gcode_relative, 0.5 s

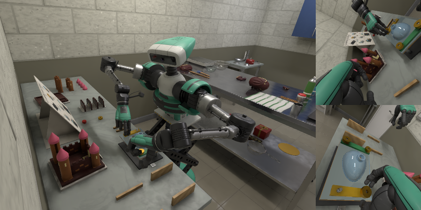R 398 64 93, 0 -1 -100, 40 92 -1, 37, tips 15 21 124, 23 72 126, 7 73 125, -10 40 66, -21 40 59. L 519 366 187, 39 -13 -91, -4 99 -16, 16, tips 17 -26 107, 17 -69 108, 6 -44 74, -10 -40 66, -21 -39 60. Base. Camera 770 787 658, -55 -70 -45, -80 59 7

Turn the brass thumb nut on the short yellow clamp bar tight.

T1 G91 G1 X2.1 Y0.4 Z0.5 A0.1 B0.6 C52.1 S37.0
T2 G91 G1 X0.0 Y0.0 Z0.0 A0.0 B0.0 C0.0 S15.5
